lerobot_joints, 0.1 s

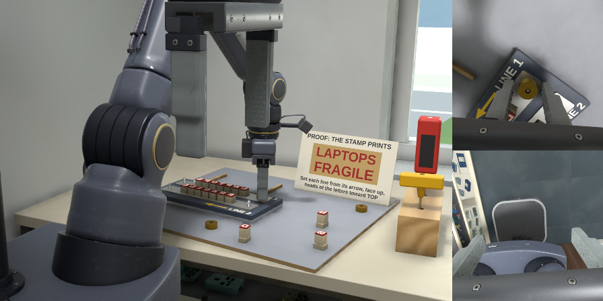R joints -24 11 13 90 -18 92 38, 364 -98 338, 0 0 -100, 0 -100 0, 110. L joints 95 17 17 103 -12 43 -49, 120 600 46, 0 -1 -100, 39 -92 1, 35. Torso joints 530. Base. Camera 553 -505 427, -41 88 -24, 90 43 1
{"right_j1.pos": -23.9, "right_j2.pos": 10.7, "right_j3.pos": 12.7, "right_j4.pos": 90.1, "right_j5.pos": -18.3, "right_j6.pos": 91.8, "right_j7.pos": 38.1, "right_grip.pos": 100, "left_j1.pos": 94.5, "left_j2.pos": 16.6, "left_j3.pos": 16.6, "left_j4.pos": 102.8, "left_j5.pos": -12.0, "left_j6.pos": 42.5, "left_j7.pos": -49.1, "left_grip.pos": 32, "t1.pos": 529.6, "forward.pos": 0.0, "left.pos": 0.0, "turn_left.pos": 0.0}

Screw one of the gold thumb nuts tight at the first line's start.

{"right_j1.pos": -23.9, "right_j2.pos": 10.7, "right_j3.pos": 12.7, "right_j4.pos": 90.1, "right_j5.pos": -18.3, "right_j6.pos": 91.8, "right_j7.pos": 38.0, "right_grip.pos": 100, "left_j1.pos": 89.2, "left_j2.pos": 16.2, "left_j3.pos": 10.1, "left_j4.pos": 102.9, "left_j5.pos": -8.6, "left_j6.pos": 42.0, "left_j7.pos": -21.6, "left_grip.pos": 32, "t1.pos": 529.6, "forward.pos": 0.0, "left.pos": 0.0, "turn_left.pos": 0.0}
